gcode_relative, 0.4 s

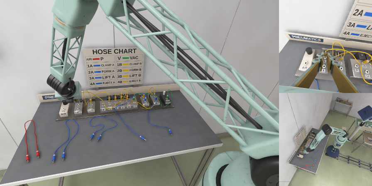R 615 -768 106, -1 -65 -76, -100 2 0, 12. Base. Camera 434 107 721, -23 -80 -56, -97 25 5

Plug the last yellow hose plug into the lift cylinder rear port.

G91 G1 X-0.1 Y0.2 Z-9.9 A-0.2 B0.6 C0.5 S0.5
